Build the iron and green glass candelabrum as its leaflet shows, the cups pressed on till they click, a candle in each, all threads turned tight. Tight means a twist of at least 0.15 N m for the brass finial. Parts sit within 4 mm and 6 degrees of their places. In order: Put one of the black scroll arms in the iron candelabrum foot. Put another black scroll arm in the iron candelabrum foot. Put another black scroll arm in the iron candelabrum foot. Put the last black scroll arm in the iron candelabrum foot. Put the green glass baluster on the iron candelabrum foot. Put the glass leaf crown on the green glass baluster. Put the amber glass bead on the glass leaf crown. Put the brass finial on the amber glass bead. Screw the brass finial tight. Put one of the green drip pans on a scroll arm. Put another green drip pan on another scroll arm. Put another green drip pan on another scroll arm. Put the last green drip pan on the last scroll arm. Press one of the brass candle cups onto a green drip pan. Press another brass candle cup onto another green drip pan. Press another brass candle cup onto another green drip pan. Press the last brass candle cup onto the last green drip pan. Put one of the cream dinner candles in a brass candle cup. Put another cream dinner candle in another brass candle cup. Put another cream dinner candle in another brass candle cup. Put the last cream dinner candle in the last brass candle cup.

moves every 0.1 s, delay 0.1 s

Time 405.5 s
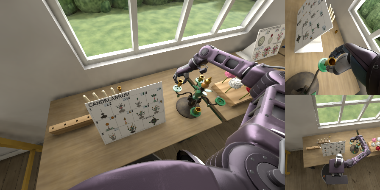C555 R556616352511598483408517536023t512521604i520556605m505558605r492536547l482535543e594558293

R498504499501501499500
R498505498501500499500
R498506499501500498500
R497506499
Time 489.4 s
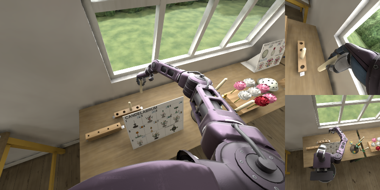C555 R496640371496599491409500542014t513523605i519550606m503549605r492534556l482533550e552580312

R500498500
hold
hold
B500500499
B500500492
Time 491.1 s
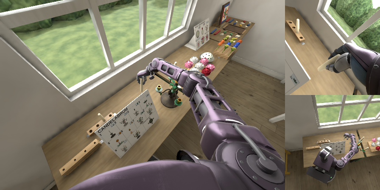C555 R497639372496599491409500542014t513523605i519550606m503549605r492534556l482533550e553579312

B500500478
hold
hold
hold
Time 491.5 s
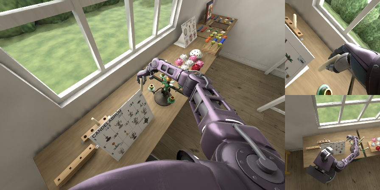C555 R497639372496599491409500542014t513523605i519550606m503549605r492534556l482533550e551579313

hold
hold
R506494496
R515488493
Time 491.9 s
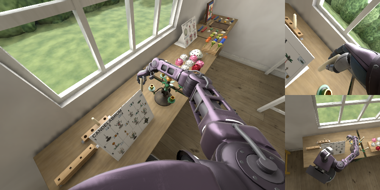C555 R497639372496599491409500542014t513523605i519550606m503549605r492534556l482533550e552579313

R531483487
R544481482500499500500
R555481478
R560482477
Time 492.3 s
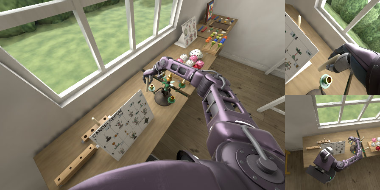C555 R507634368496600491409500542014t513523605i519550606m503549605r492534556l482533550e565577309

R563483476499499500500e552486472
R562485476499498500500e546485471
R559487477
R554490478
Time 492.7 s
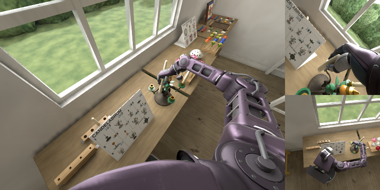C555 R533627359496600491408500540014t513523605i519550606m503549605r492534556l482533550e584572299

R547493481499499500500
R538496485
R527500489
R517503493
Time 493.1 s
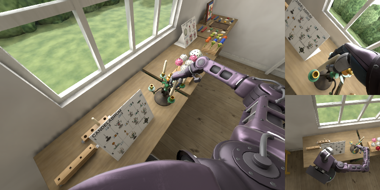C555 R550625352496599491408500539014t513523605i519550606m503549605r492534556l482533550e595568290

R508503496
hold
hold
hold
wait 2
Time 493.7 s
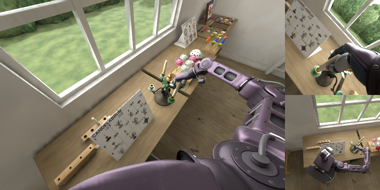C555 R554626351496599490408500539014t513523605i519550606m503549605r492534556l482533550e597568287

hold
R498502497504500501500
R497506496507500501500
R497508495508500501500
R498507495506500501500
R498504497
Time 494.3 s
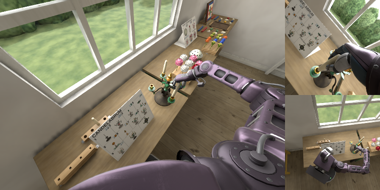C555 R553628351495600497408497539014t513523605i519550606m503549605r492534556l482533550e598568285

hold
hold
hold
hold
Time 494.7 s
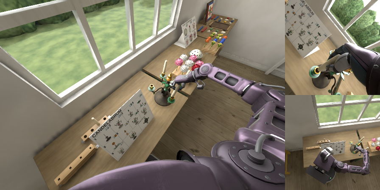C555 R553629350494600500408495539014t513523605i519550606m503549605r492534556l482533550e599569284

R499501499
R499503499
R499505499
R499505499
R499505499
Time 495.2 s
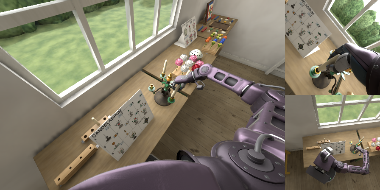C555 R553630350494600500408495539014t513523605i519550606m503549605r492534556l482533550e599569284

R499505499
R499506499
R499499499
hold
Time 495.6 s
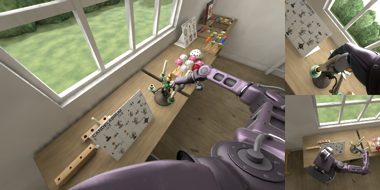C555 R553632350494600500408495539013t513523605i519550606m503549604r492534556l482533550e598570284

Rt499508498
Rt499511497
Rt500515496
Rt500518495
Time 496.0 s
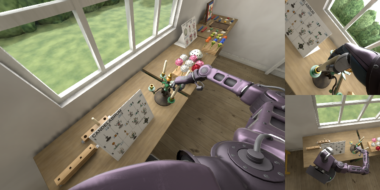C555 R553631350494600500408495539014t513523605i519550606m503549605r492534556l482533550e599570284

R498498500t500518495
R498496500t500519494
R499495499
R499496499
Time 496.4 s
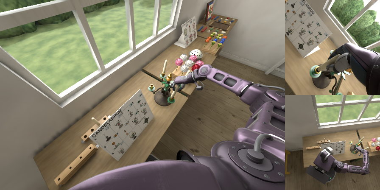C555 R553631350494600500408495539013t512524605i519550606m503549605r492534556l482533550e598570284

hold
hold
hold
R499500500
R499502500500500501500
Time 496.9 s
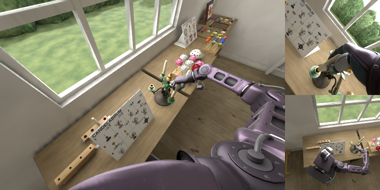C555 R553630350494600500408495539013t512525605i519551606m503550605r492534556l482533550e599569284

R499504501
R499506501501500501500
R499506501501500501500
R499499499500500500500
